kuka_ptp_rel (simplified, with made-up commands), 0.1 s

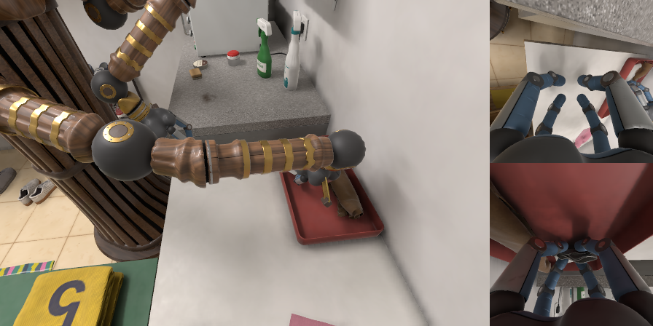R joints 6 78 -87 37 115 -80 -133, 833 77 852, -23 51 -83, -88 25 40, 25, tips 0 -23 179, 23 0 179, 0 22 179, -23 0 179. L joints 1 113 -120 137 71 -80 38, 448 -14 897, 47 17 -87, 11 96 24, 41, tips 0 31 179, 30 0 179, 0 -30 179, -31 0 179. Torso joints 260. Base. Camera 834 -444 1419, -26 62 -74, 94 33 -5

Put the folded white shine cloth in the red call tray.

R: PTP_REL {A1 -0.17, A2 0.30, A3 -0.22, A4 -0.21, A5 -0.43, A6 -0.23, A7 0.22}
L: GRIP(41.6)
